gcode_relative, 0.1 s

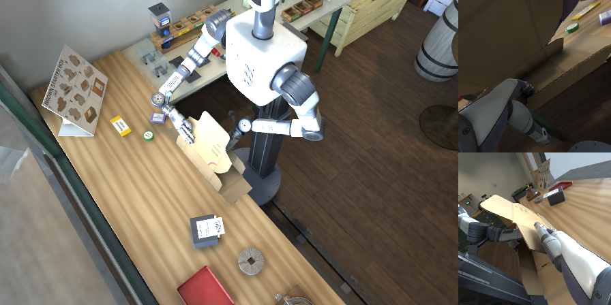R 269 -176 912, -76 47 -45, 56 83 -8, 28, tips 55 104 74, 27 141 100, 5 154 102, -17 146 97, -39 122 86. L 230 -24 811, 14 -13 -98, -98 9 -15, 96, tips 15 11 123, 21 -105 124, 4 -102 126, -12 -105 122, -28 -104 103. Base. Camera 759 661 2244, -33 -39 -86, -77 63 2

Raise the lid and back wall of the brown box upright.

T1 G91 G1 X-4.1 Y-1.8 Z-7.9 A-1.1 B-3.7 C1.3 S27.1
T1 M100 (index) -0.1 -1.0 1.1
T2 G91 G1 X0.0 Y0.0 Z0.0 A0.0 B0.0 C0.0 S95.7
T2 M100 (middle) -0.1 -1.4 -0.4
